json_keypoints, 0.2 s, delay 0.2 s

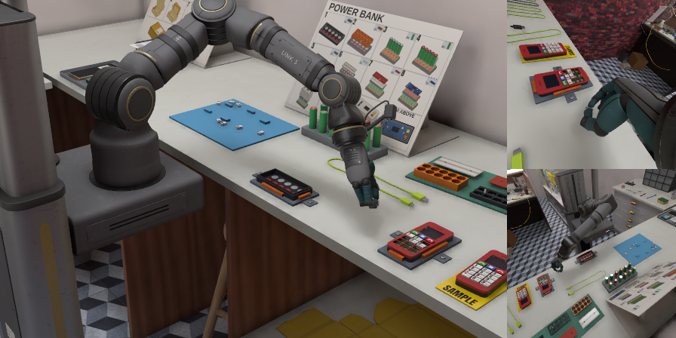R 353 -388 47, 36 -24 -90, -80 -58 -16, 0, tips 15 29 90, 15 47 92, 6 37 58. Base. Camera -500 -1088 640, 57 70 -44, 78 -63 0
{"arm": {"points": [309.8, -358.8, 154.7, 361.1, -382.0, 48.2, 344.8, -393.8, 44.9], "thumb": [14.7, 28.8, 90.5], "index": [15.4, 46.6, 92.1], "middle": [5.7, 37.0, 57.7]}, "base": [0.0, 0.0, 0.000]}

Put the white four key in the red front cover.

{"arm": {"points": [310.4, -364.3, 153.7, 357.5, -393.6, 46.9, 340.4, -403.5, 43.9], "thumb": [14.9, 32.0, 89.2], "index": [15.6, 43.7, 90.5], "middle": [5.7, 37.0, 57.6]}}
